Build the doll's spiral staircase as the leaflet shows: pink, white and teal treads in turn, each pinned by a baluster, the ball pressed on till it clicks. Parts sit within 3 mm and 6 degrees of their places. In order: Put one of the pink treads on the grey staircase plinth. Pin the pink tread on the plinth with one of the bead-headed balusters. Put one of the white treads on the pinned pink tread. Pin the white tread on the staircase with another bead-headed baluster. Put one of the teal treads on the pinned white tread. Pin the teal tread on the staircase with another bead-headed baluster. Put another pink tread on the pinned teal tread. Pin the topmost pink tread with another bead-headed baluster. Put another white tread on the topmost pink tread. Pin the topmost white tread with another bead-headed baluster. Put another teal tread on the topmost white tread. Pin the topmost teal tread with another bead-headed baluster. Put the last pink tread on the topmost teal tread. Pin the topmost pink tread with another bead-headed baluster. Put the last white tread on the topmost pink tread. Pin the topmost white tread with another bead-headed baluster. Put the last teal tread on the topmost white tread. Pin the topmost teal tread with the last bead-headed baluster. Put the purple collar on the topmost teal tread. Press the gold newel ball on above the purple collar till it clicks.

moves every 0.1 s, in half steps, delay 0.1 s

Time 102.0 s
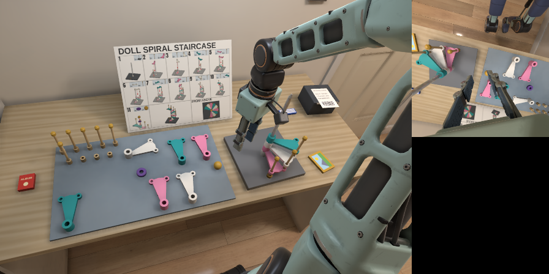C551 R542646366500600500429500430042e562522300

R425582551500522500500
R432586555502520501500
R446576548502516501500
R462564534502512501500e478550552
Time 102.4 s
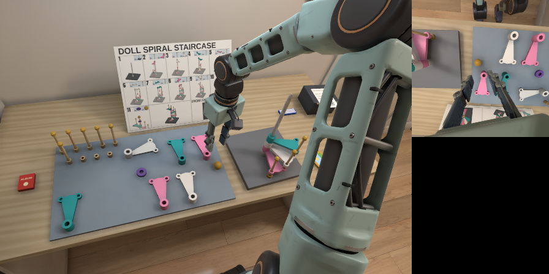C551 R523666378500600499417500444042e554535320

R480546520504508501500
R494528509
R499512502
hold
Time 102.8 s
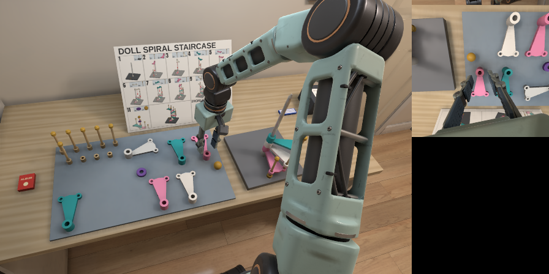C551 R519675381500600500415500448042e550543329

hold
R500500500
hold
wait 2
R501510498
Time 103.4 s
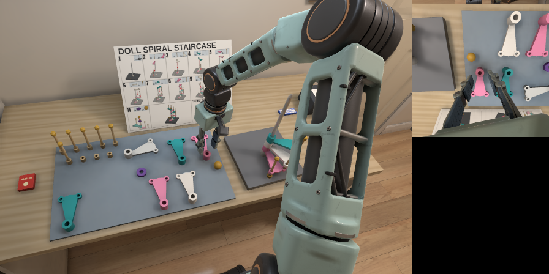C551 R519675381500600500415500448042e550543329

R501520498
R500532500
R500536500
R501528498
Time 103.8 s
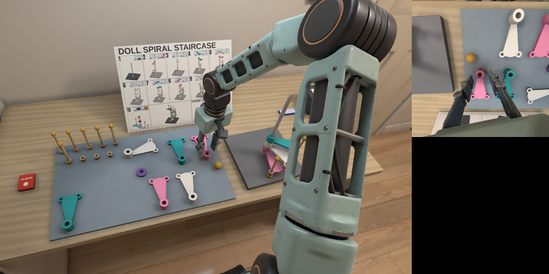C551 R519680381500600500415500448042e549545330

R500514500500500500500
hold
hold
R500500500500500500479
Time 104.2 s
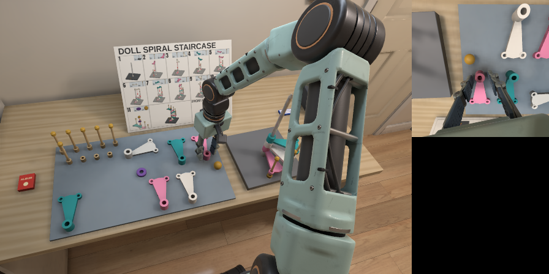C551 R519684381500600500415500448042e549548332

hold
hold
hold
hold
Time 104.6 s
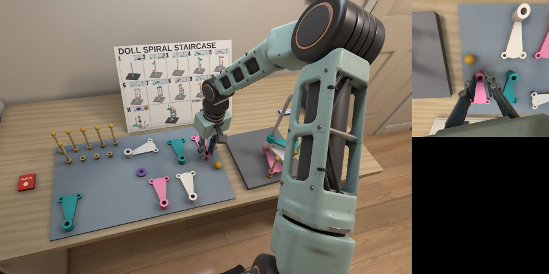C551 R519684381500600500415500448025e549548332

hold
R500500500500500500495
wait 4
R500486500
R499468502500502500500
R504440501500504500500
R510416503500510500500
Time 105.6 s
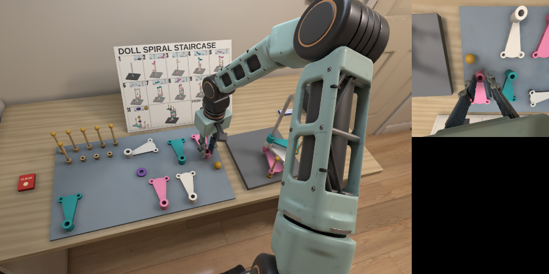C551 R519682381500600500415500448025e549546331

R519396505500522500500
R529386508498532499500e517446444
R539384510498546499500
R551386511498558499500
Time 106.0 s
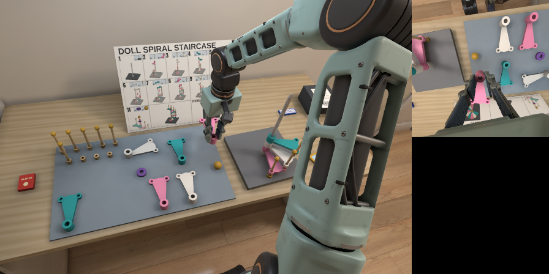C551 R523658382500600501407500462025e551534320

R557388513498562499500
R564394515498564499500
R572396519500566500500
R576402518500566500500
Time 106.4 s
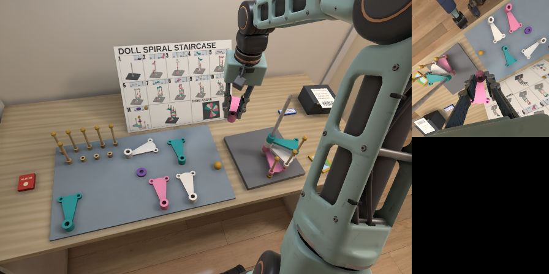C551 R533636384500600500400500501025e551524308

R580402517498566499500e511490480
R582406517498566499500
R586420518500564500500
R586438518500558500500
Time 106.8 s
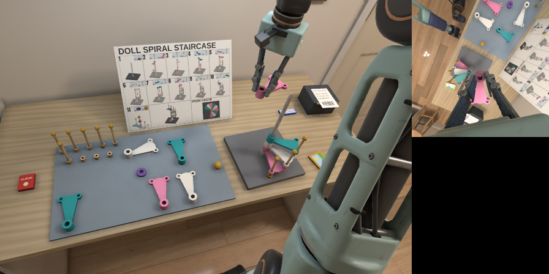C551 R552611388500600500416500555025e553521303

R576460518499548498500
R559484513499534498500
R533500509501518498500
R514506504501508498500
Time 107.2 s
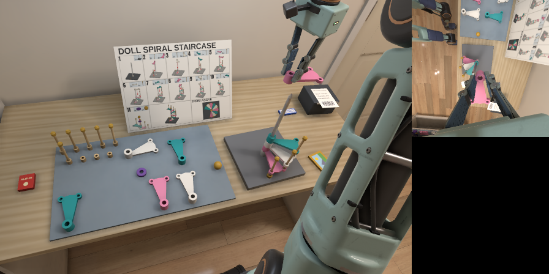C551 R568602391500600499441500581025e556523305

R504508501
R502504501500500500500
hold
R500500500
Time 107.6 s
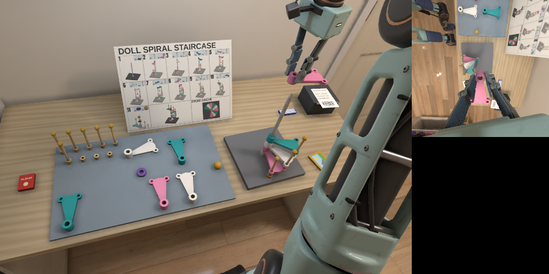C551 R570603391500600500444500583025e556524306

hold
hold
hold
R503506490
R504514478
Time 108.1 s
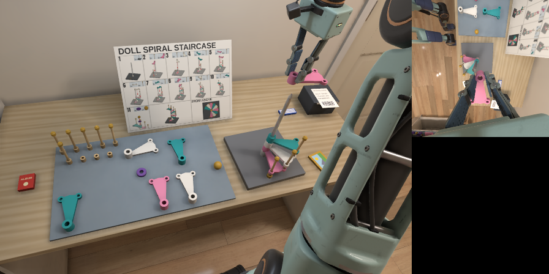C551 R570603391500600500444500583025e556524306

R505518474
R506522479
R504526486
R501528496
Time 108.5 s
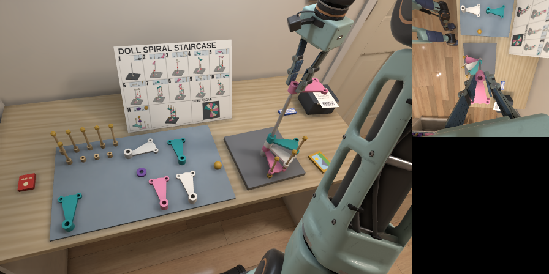C551 R571608386500600500444500583025e556521302

R500534500
R498542499503500497500
R498552499509500488500
R496562499516500479500e481488485
